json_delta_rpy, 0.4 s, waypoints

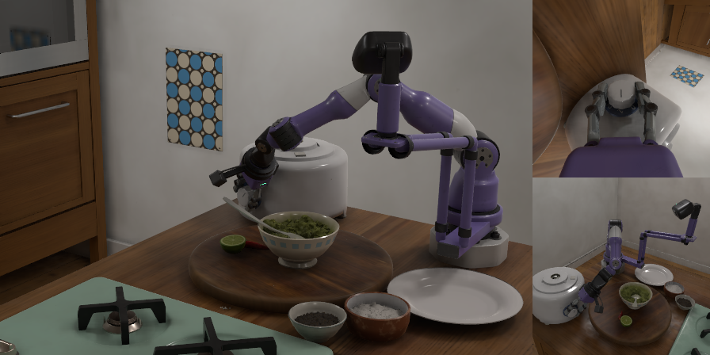R 450 124 67, 53 -38 -75, 74 -23 64, 41. Camera -556 1587 662, 52 -80 -30, -84 -55 1

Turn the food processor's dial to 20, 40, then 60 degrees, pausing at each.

{"arm": {"position": {"x": 0.5, "y": -0.3, "z": -0.8}, "rotation": {"roll": -2.6, "pitch": -8.5, "yaw": 0.2}, "grip": 0.38}}
